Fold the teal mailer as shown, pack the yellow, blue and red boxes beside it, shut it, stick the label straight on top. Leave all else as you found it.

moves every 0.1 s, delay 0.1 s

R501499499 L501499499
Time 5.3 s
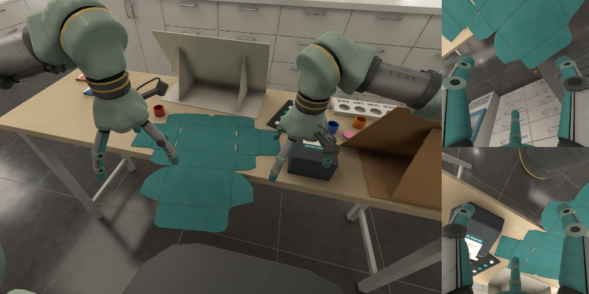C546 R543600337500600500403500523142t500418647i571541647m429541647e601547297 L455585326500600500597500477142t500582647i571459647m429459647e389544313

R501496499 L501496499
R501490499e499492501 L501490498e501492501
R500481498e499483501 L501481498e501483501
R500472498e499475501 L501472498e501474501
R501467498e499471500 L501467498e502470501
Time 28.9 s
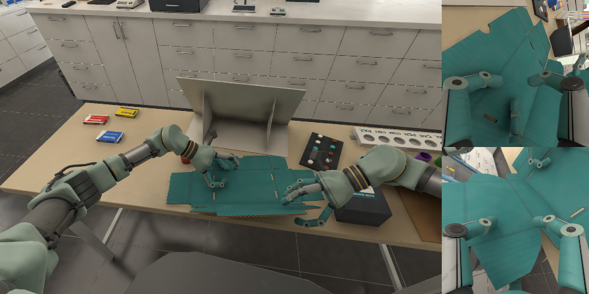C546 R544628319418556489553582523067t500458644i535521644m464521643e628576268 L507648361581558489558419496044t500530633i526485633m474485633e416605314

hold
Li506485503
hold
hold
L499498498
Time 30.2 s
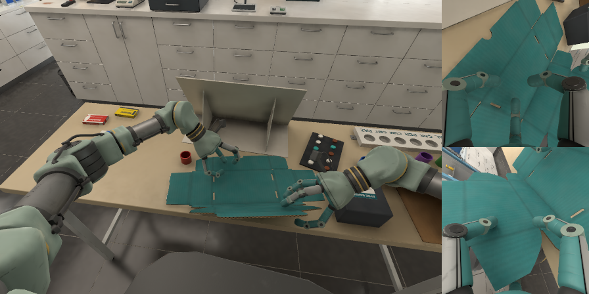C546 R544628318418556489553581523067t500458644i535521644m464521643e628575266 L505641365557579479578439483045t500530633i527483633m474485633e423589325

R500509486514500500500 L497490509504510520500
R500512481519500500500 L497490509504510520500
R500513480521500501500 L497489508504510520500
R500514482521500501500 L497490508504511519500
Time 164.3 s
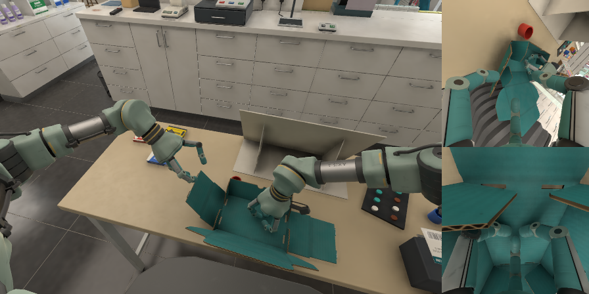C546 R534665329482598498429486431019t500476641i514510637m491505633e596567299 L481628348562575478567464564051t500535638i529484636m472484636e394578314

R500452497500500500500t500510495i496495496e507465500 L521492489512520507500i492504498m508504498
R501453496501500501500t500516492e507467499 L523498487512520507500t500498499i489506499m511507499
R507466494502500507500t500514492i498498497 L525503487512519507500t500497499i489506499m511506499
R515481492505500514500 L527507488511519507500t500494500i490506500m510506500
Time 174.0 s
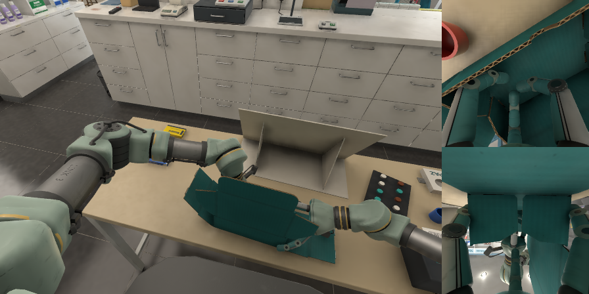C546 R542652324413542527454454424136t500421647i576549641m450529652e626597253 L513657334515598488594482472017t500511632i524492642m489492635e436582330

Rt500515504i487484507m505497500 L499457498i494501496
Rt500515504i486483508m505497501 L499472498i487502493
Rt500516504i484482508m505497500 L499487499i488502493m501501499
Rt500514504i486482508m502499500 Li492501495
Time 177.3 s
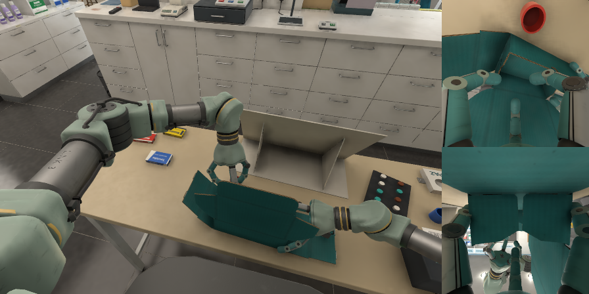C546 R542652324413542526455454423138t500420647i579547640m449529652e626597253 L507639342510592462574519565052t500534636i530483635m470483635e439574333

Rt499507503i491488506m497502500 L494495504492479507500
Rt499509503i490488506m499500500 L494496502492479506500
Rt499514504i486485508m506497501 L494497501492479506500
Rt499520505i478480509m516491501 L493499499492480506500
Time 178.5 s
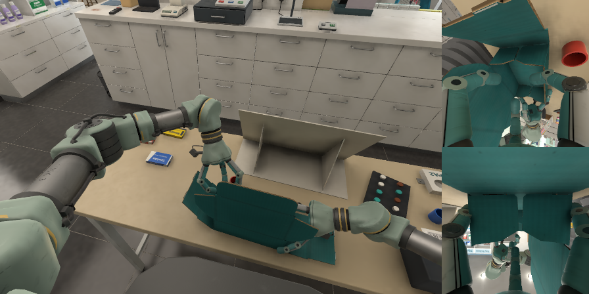C546 R542653324413542526455454423140t500419647i580547640m448530652e626597253 L501641340524582448503552585052t500534636i530483635m470483635e429584328

Rt499507503i494492505m496502499 L488506475494484505500
Rt499510503i489490506m505498501 L484500465
Rt499514504i485488508m512494502 L486496468
Rt499518504i478483509m518490502 L491496480
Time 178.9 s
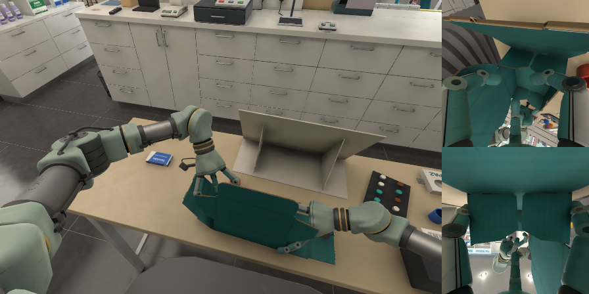C546 R542653324413542526455454423142t500421647i580547640m444533651e626597253 L497643330529580448485557581052t500534636i529483635m470483635e419589323

Rt500517504i477483509m515491501
Rt500514504i479483509m508495501
Rt500512503i483484508m500500501 Li501499501
Rt500509503i486485508m494503500
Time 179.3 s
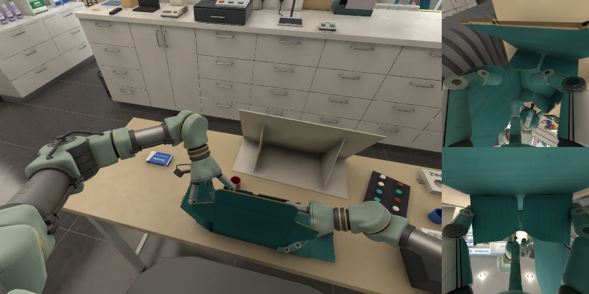C546 R542653324413542526455455423128t500423648i578548640m459524652e626597254 L496642328529580448486558581052t500534636i529484635m470483635e418589323

Rt500508502i488486507m492504499 L502499504i502498501
Rt500507502i489486507m492504499 L505500513
Rt500506502i490487507m493504499 L508501521
Rt500505501i491488506m493504499 L509501524
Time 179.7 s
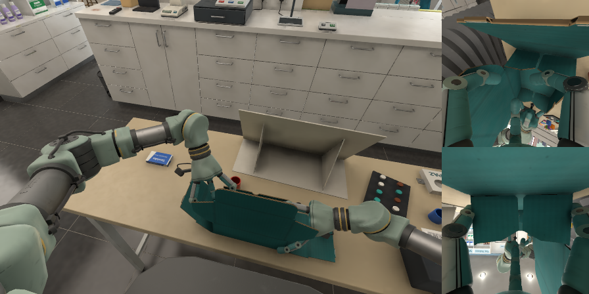C546 R542652324413542526455455423136t500422648i579548640m451528652e626597254 L497642331529580448486558580053t500534636i531482636m470483635e421588325

L507500518i499501500
Rt500510503i488487507m502499500 L504499509i499501499
Rt500511504i487487507m505498501
hold
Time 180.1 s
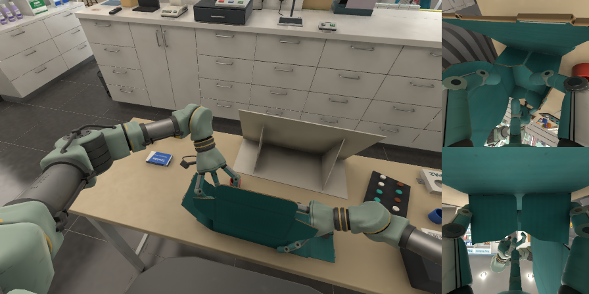C546 R542653324413542526455454423138t500421647i578547640m447530651e626597253 L499643336529580447486558580053t500534636i530483636m470483635e425587326

Rt499512503i487486507m504498500
Rt500517504i481482509m509495501
Rt500518504i479481509m511493500 L498499497
Rt500515503i481482508m506496500 L497498493500499500500
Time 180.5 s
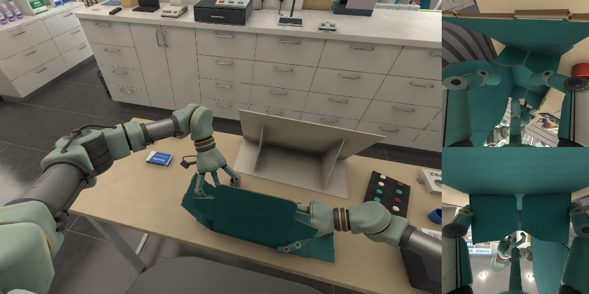C546 R542653324413542526455454423131t500422648i577547640m455526652e626597253 L499643336529580448486558581052t500534636i530483635m470483635e425587326

Rt499512503i485482508m498501500 L493497483
Rt499509503i489484507m492505500 L488496472
Rt499505502i494487505m487508499 L485496468
Rt499503502i497490504m486508498 L486496471
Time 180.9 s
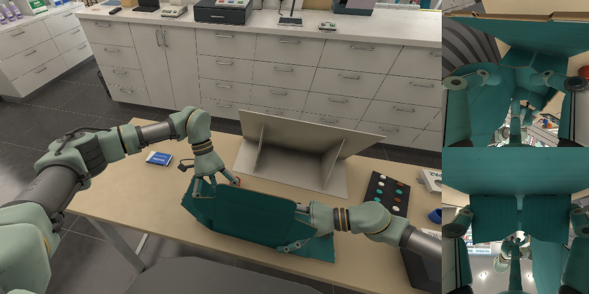C546 R542653324413542526455454423133t500421647i578548640m454527652e626597253 L497642330529580448485557581052t500534636i530483635m470483635e418588323

Rt499503501i496492504m488507498 L490498480
Rt499505502i492493505m494503499 Li501499501
Rt499510503i487490507m505497501 L498499497
Rt500516504i479486509m516490502
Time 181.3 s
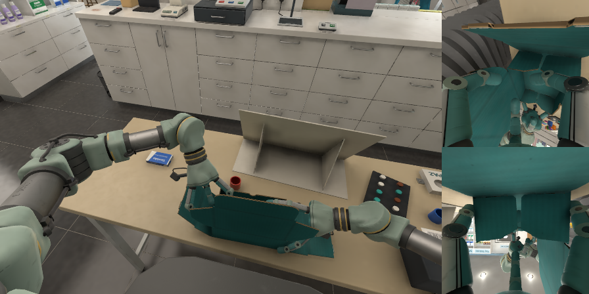C546 R542652324413542526455454423142t500421648i580546640m442534651e626597254 L494642324529580448485557580052t500534636i529483635m470483635e415589322

Rt500522504i472481510m524486501
Ri472480510 Li501499500
Rt500518503i475479509m509495499 L503499507
Rt500514503i480480509m498502501 L508500519
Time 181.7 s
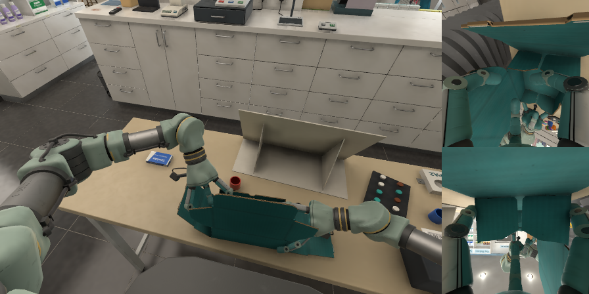C546 R542653324413542526455455423122t500425649i577549641m464520652e626597253 L494642324529580448485558580053t500534636i530483636m470483635e415589322

Rt500508502i488484507m487508500 L513501529
Rt499505501i494487505m481511499 L515501532
Rt499503501i498490503m481511498 L512500525
Rt499502501i500494502m484509497 Li499500500
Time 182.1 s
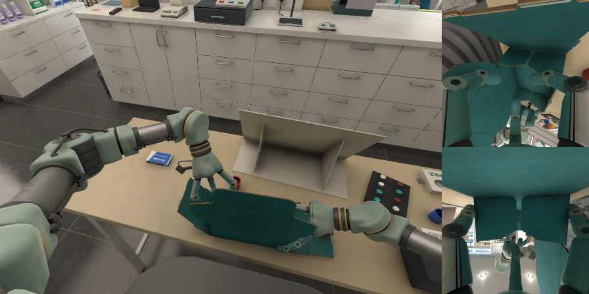C546 R542653324413542526455454423135t500420647i577546641m451529652e626597253 L498643334529580447485558580053t500534636i531482636m470483635e424587326

Rt500502501i501497501m489506497 L501499503
Rt500506502i498497502m496502499
Rt500510503i492494504m505497501
Rt500515504i484489507m516491503 L499498499
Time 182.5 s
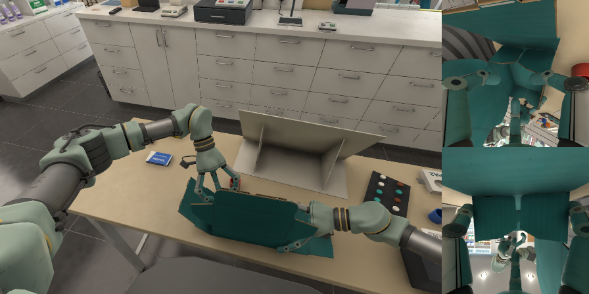C546 R542652324413542526455454423142t500420647i580546641m439536650e626597253 L499643336529580448485558580053t500534636i530482636m470483635e425587326

Rt500521504i476483508m524486502 L491486500502498498500
Rt500521504i477482508m520489501 L479467502505496494500
Rt500521503i480481508m512493499 L462461505507494491500
Rt499517503i484480508m501499499 L447469507508494490500
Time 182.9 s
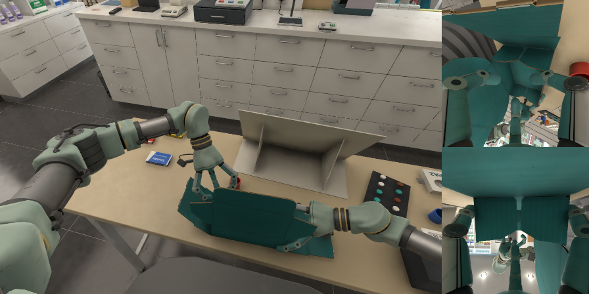C546 R542653324413542526455454423124t500423648i574548641m462522652e625597253 L495636337534581452485555582053t500534636i530482636m470483635e414583324

Rt499513503i490483507m492505500 L438486508508494491500
Rt499508502i495486505m485509500 L435499510507495491500
Rt499505501i498489503m483510498 L437511510507495492500
Rt499503501i499493503m484509498 L439521510506495492500
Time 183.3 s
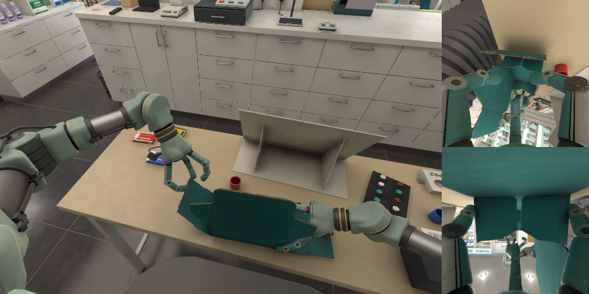C546 R542652324413542526455454423133t500421647i577547641m453527652e626597254 L475632341546580462485549586053t500534636i530482636m470483635e394581313

Rt499503501i500496502m488507498 L444531508507494492500
Rt499502501i499498502m491505498 L450539507508494491500
Ri498498501m494503498 L468547503509493490500
Rt500503501i497497502m498501499 L490553499510493490500
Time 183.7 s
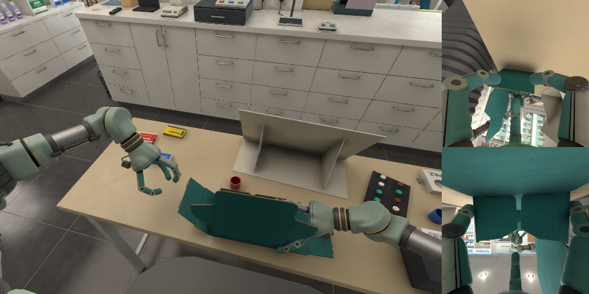C546 R542652324413542526455454423142t500420647i581546640m438536649e626597254 L455643345557578473484543589053t500534636i530482636m470483635e383584301

Rt500507502i493495504m504497501 L517551494509493491500
Rt500511503i488492506m512493502 L538543490507494492500
Rt500516504i482488508m518490503 L542524490505496494500
Rt500514503i484488507m513492502 L533505492
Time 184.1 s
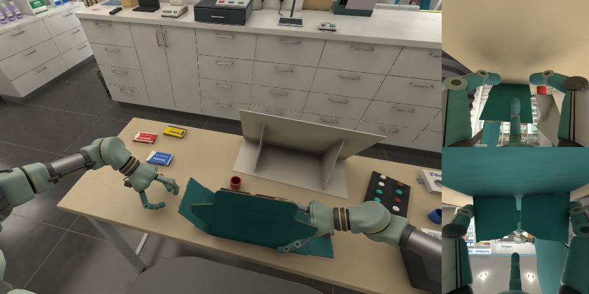C546 R543653324413542526455454423139t500422648i578547641m444532650e626597254 L462661343567573485481536591053t500534636i530482636m470483635e386596297

Ri487487507m506496500 L528485493501500501500
Rt500511502i490487506m499501500 L533471490499501504500e510498513
Rt500509502i493489505m494504499 L537468488498502505500e513497517
Rt499506501i497491503m490506498 L535473489497501505500
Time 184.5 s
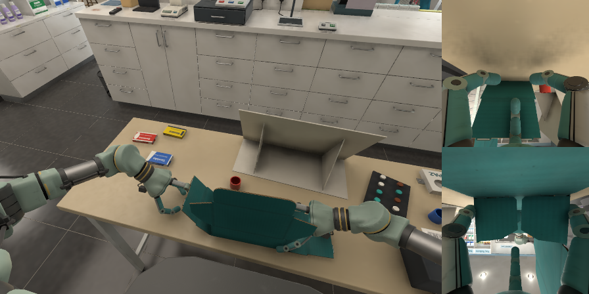C546 R542652324413542526455454423132t500423647i576548641m453527651e626597254 L473656341566574486481535592053t500534636i530482636m470483635e388595300

Rt499504501i499493502m489506498 L532480490497501506500
Rt499503501i500495502m490506498 L531484489497501507500
Rt499503501i500496501m492504498 L531486488497502509500
Rt500502500i499497501m495503498 L531489488498502510500m499499501
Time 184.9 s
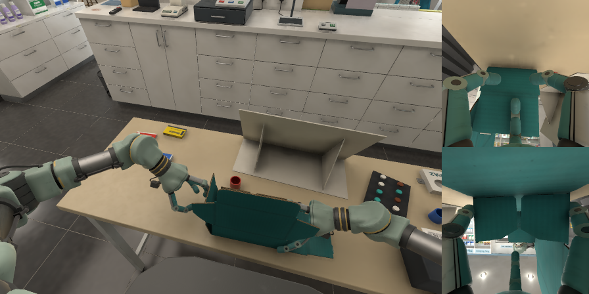C546 R542652324413542526455454423142t500421647i580547640m440534649e626597254 L485649337560578482479537591052t500534636i530482636m471483635e394594306

R500499499i498498502m496502499 L531493487498503513500
Rt500504501i495496503m501500500 L530499486497503516500
Rt500506502i492495504m505497501 L523501488498503514500
Rt500507503i490494506m506496502 L513502492m497497501
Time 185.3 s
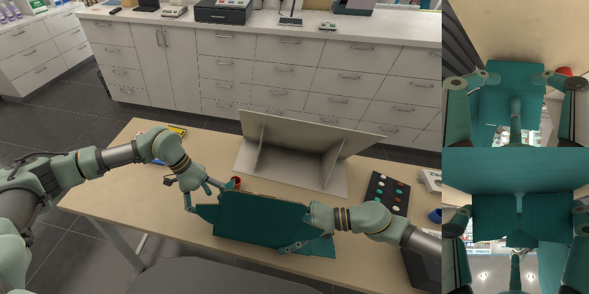C546 R543652324413543526455454424142t500421646i581547639m437536648e626597253 L495648333546586478476536590051t500534636i530482636m473485635e406593316

Rt500508503i489493506m506496502 Lm496497502
Rt500509502i488492506m506497501 Lm495496503
Rt500510502i487491507m507497501 Lm494495503
Rt500511503m505497501 Lm493495503
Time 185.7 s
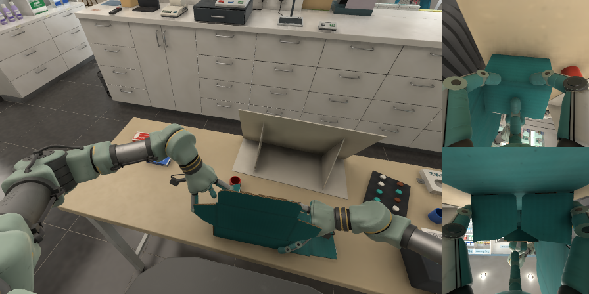C546 R543652324413543526454455423140t500422647i579547640m445532650e626597253 L496648332542588477475535590051t500534636i530482636m473485634e407593317

Rt500509502i490492506m501499500 Lm493495503
Rt500507502i492493505m496502500 L502501496499501502500m493495503
Rt500505501i494494504m494504499 L507504493499502507500m493496503
Rt500504501i495496503m492504498 L509505490500502513500
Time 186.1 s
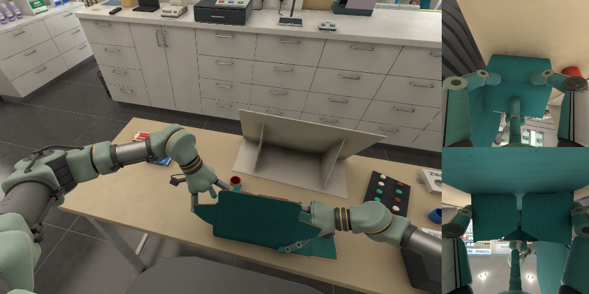C546 R543653324413543526454455423139t500422647i579547640m446531650e626597253 L497648332541588477475535590053t500534636i530482636m471483635e409592318

Rt500503501i496496503m494504498 L508505490501503517500
Rm495503499 L504503491503502519500m496498502
L501502493504502519500m498499502
Rt500504501i493495504m501500500 L500502492505502519500m499499502
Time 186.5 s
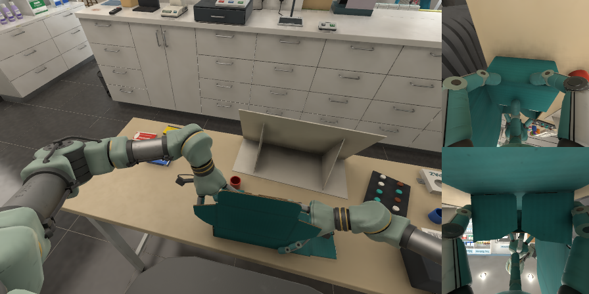C546 R543652324413542526455454423142t500421646i581547639m438536648e626597253 L499650329522595478471528591056t500535636i530482636m467481636e419588324

Rt500507502i489493506m506496501 L500501493506502519500m500499501
Rt500510503i486492508m510494502 L499503493505501514500i501500500m501499501
L499506494503500503500m502500501
Rt500507502i488492507m504498501 L498510495501500491500m502500500
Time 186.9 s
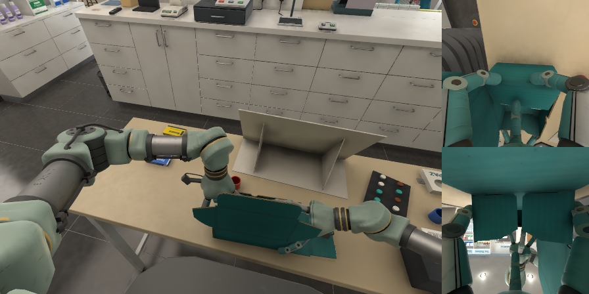C546 R542652324413542526455454423140t500424647i580548639m445532650e626597254 L498650328503599484467516593056t500535636i530483636m467481637e427585328

Rt500505501i489492506m499500500 L497513495499500485500m502500500
Rt500504501i491493506m496502500 L497514495499500482500m503500500
Rt500503501i492494505m495503499 L498514494499499482500m503500500
Rt501503501i493495505m495503499 L499514494499499483500
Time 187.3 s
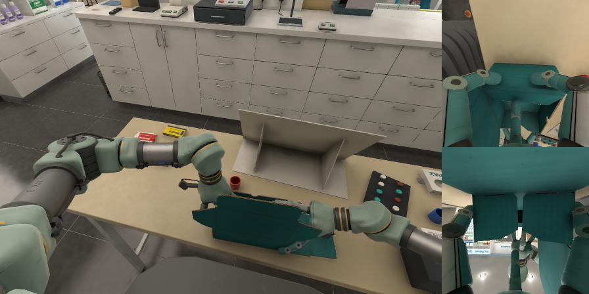C546 R543652324413542526455455423141t500423647i581548639m445532650e626597254 L499654327520597484470522593056t500536636i530483636m468482637e416592321

Rt501502501 L499514495498499485500t500498499m504500499
Rt501503501i491495505 L500514497498500487500
Rt501504501i489494506m501500500 L500515498498500489500t500497500i499500500m504500499
Rt501506501i486492507m504498500 L500514498498501490500m504501499
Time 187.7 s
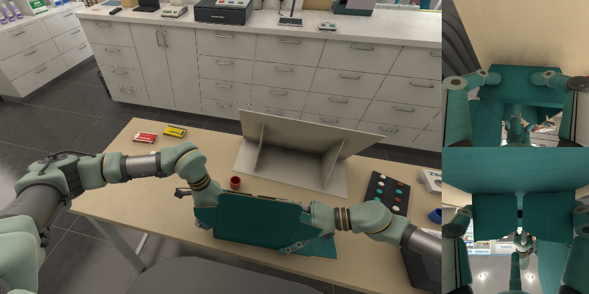C546 R543652324413543526455455423142t500422647i581548639m441534649e626597254 L498658327537591483472528592055t500535635i531483636m469482636e409598315

Rt501508502i484491508m507496501 L500513497498501491500
Rt501508502i486492507 L500512497498501492500t500498501
Rt501507502i488493507m502499501 Lm503502500
Rt501505502i489494506m498501500
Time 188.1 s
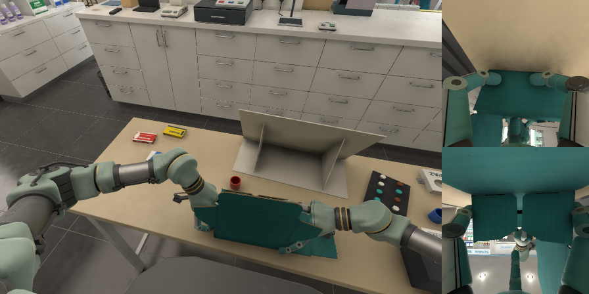C546 R543652324413543526455455423138t500423647i580548639m447531650e626597254 L498662327546587482475532591053t500534635i530483636m470481635e406601311

Rt501504501i491494505m496502499
Rt501504501m496502499 Lm503502500
Rt501504501 Lt500499502m502503500
Rt501503501i491495505m497502499 L503502497499501502500t500495498i496502497m501502500
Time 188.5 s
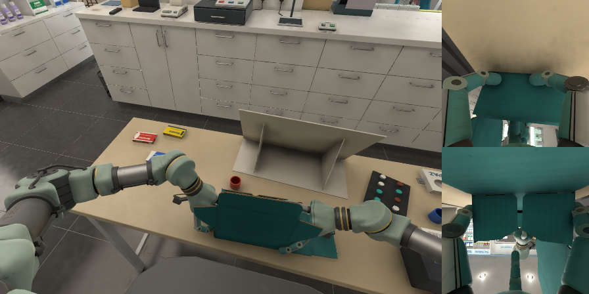C546 R543652324413543526455455423142t500422647i580548639m444533650e626597254 L498662327547586482475532591053t500534635i530483636m471482636e406601311

Rt501503501 L504502495501500508500m500501500
Rt501504501i490494506m500500501 L505502494502500514500m500501500
Rt501506502i489493507m502499501 L505502494503501518500i497502499
Rt501507502i487493507m504498501 L505503495503502519500i495503500
